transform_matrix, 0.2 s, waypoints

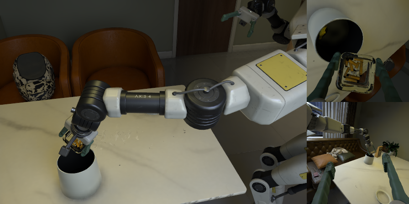R 422 -55 1209, 3 100 -7, 94 -1 34, 124. L 710 714 949, 56 -15 -81, 83 10 56, 88. Camera 96 1149 1608, 44 -69 -57, -84 -54 0
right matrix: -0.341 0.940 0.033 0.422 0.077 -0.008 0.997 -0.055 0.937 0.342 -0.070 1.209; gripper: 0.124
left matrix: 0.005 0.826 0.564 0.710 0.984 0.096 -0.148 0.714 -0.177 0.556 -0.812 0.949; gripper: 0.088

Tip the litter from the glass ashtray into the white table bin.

right matrix: -0.341 0.939 0.034 0.421 0.077 -0.008 0.997 -0.055 0.937 0.343 -0.070 1.209
left matrix: -0.120 0.785 0.608 0.711 0.955 0.258 -0.146 0.717 -0.271 0.563 -0.781 0.950; gripper: 0.070
